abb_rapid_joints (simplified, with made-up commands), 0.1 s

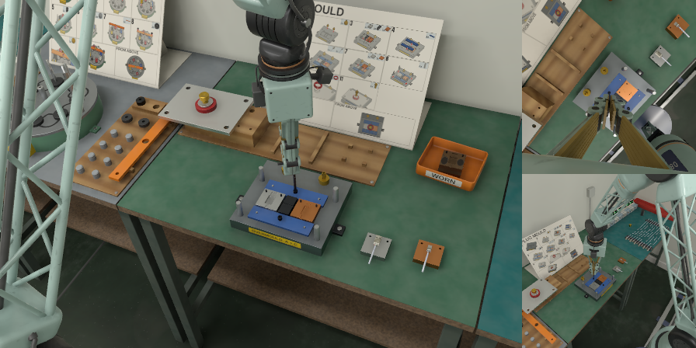R joints 11 27 122 0 31 -133, 635 -113 905, 0 0 -100, -85 -53 0, 3. Torso joints 35. Base. Camera -55 -458 1672, 60 36 -72, 44 -90 -9
MoveAbsJ [10.6,26.8,122.0,0.0,31.3,-132.6], v10, fine, tool0;
g_MoveTo 3.5;
Set_torso [34.5];
Set_base [0.0,0.0,0.0];

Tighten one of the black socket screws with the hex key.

MoveAbsJ [10.7,26.9,122.0,0.2,31.2,-132.8], v10, fine, tool0;
g_MoveTo 0.0;
Set_base [0.0,-0.2,0.0];
